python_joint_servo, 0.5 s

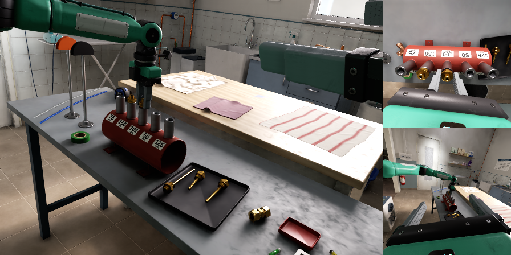R joints 37 25 -14 128 -88 65 -36, 480 -51 1282, 15 99 -7, 94 -12 33, 110. L joints 84 60 -91 64 89 -83 8, 659 578 991, 0 1 -100, 5 -100 -1, 30. Torso joints 713. Camera 247 -173 1291, 58 71 -40, 80 -60 11
right.servo_j([0.645, 0.438, -0.248, 2.231, -1.531, 1.138, -0.630])
right.gripper.move(0.110)
left.servo_j([1.458, 1.040, -1.583, 1.119, 1.561, -1.447, 0.132])
left.gripper.move(0.030)
torso.move(0.713)

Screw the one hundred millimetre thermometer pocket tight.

right.servo_j([0.640, 0.439, -0.247, 2.231, -1.530, 1.137, -0.635])
left.servo_j([1.461, 1.037, -1.588, 1.112, 1.565, -1.446, -1.079])
left.gripper.move(0.000)
torso.move(0.715)
